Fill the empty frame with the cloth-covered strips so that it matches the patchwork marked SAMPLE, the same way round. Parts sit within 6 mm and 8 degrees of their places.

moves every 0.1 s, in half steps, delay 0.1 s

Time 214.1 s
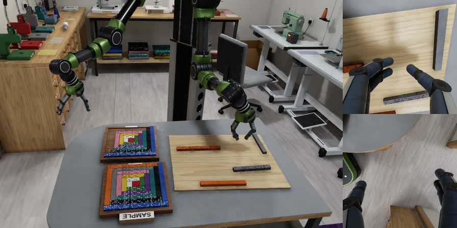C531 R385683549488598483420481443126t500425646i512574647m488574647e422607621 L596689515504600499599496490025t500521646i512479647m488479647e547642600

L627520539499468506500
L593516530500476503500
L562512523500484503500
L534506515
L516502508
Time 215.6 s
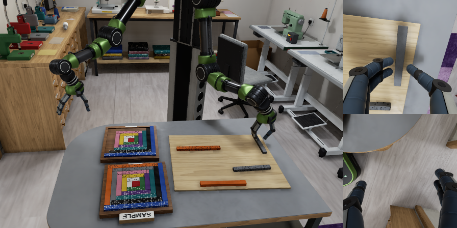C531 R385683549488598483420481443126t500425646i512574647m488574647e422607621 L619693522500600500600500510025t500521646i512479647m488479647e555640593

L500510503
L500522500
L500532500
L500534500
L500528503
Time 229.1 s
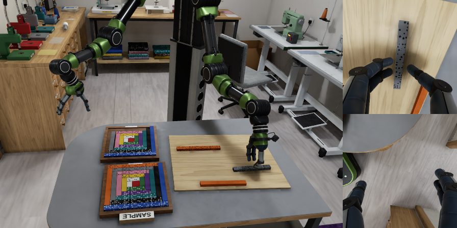C531 R385683549488598483420481443126t500425646i512574647m488574647e422607621 L598693476500600500515500401025t500522646i512479647m488480647e561633572

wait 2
L498510504
L498522504
L498532504
L498534504
L500528503
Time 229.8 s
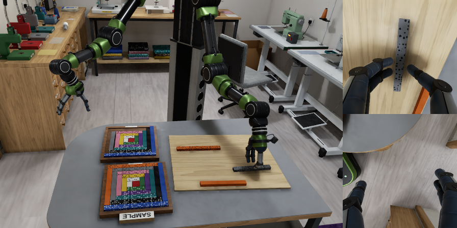C531 R385683549488598483420481443126t500425646i512574647m488574647e422607621 L598695476500600500515500401025t500522646i512479647m488480647e561633572

L500522503
L500512503
hold
hold
hold
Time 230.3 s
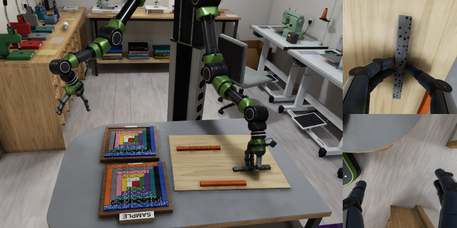C531 R385683549488598483420481443126t500425646i512574647m488574647e422607621 L598700476500600500515500401025t500522646i512479647m488480647e561632572

Lt500494500i500505500m500505500
hold
Li500505500m500505500
Lt500494500i500506500m500506500
Lt500497499i500502499m500502499
Lt500494497i500504498m500504498
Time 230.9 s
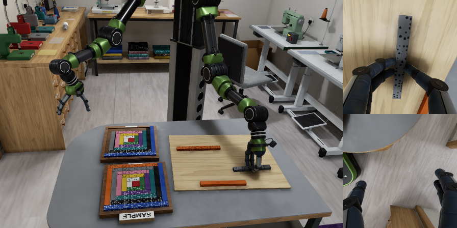C531 R385683549488598483420481443126t500425646i512574647m488574647e422607621 L598700476500600500515500401016t500517646i512484647m488484647e561632572

Lt500491496i500506497m500507497
Lt500491496i500507497
hold
L500494503
L500490503
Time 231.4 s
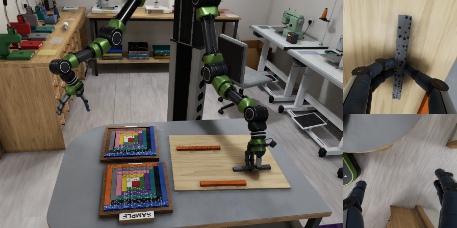C531 R385683549488598483420481443126t500425646i512574647m488574647e422607621 L598700476500600500515500401015t500516645i512484646m488484647e561632572

L500484503m500508497
L496474505500502500500
L487460510500508500500
L468450517502518499500
L443448528503530500500
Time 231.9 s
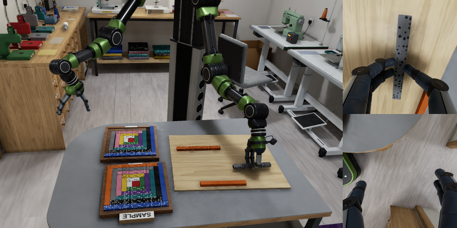C531 R385683549488598483420481443126t500425646i512574647m488574647e422607621 L597696476500600500513500401015t500516645i512484646m488484646e561633573

L416454538506546501500
L389462549507562500500
L365472557509576498500
L351480565510586497500
L343488568512592496500
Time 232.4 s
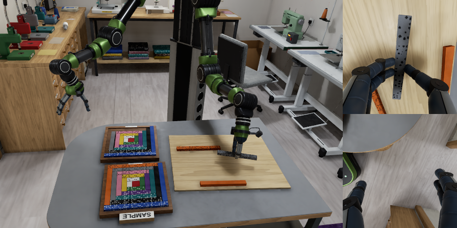C531 R385683549488598483420481443126t500425646i512574647m488574647e422607621 L578688484502600504477504403015t500516645i512484646m488484646e555637580

L342494569512594496500
L339496569511598494500
L339498569510600493500
L340500571510602493500
L339500572508604491500
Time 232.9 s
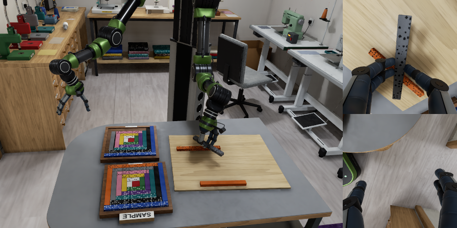C531 R385683549488598483420481443126t500425646i512574647m488574647e422607621 L547687497511599507423513437015t500516645i512484646m488484646e547640590

L339500572506606491500
L339500572504606489500
L339500572503608490500
L340500573502608489500
L340502573500610490500
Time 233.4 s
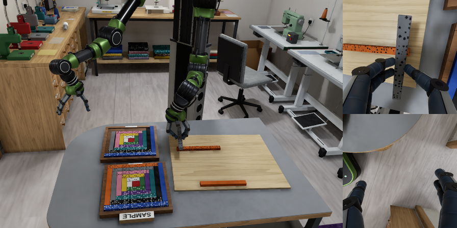C531 R385683549488598483420481443126t500425646i512574647m488574647e422607621 L516687511522598498402522504015t500516645i512484646m488484646e541641595

L341502575498610491500
L343504574497608492500
L343508574496608491500
L343510571494606492500
L346512571492604493500
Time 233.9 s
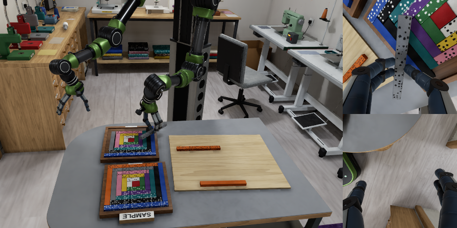C531 R385683549488598483420481443126t500425646i512574647m488574647e422607621 L485688524521596479433530568015t500516645i512484646m488484646e535641595

L359512566494594495500
L378512557493580498500
L407510546496562498500
L433508533497544500500
L458504521498528501500
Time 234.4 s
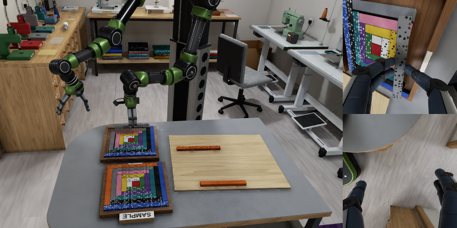C531 R384683550488598483420481443126t500425646i512574647m488574647e422607621 L459691535508594466481535592015t500516645i512484646m488484646e525639594

hold
hold
hold
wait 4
L504500502
hold
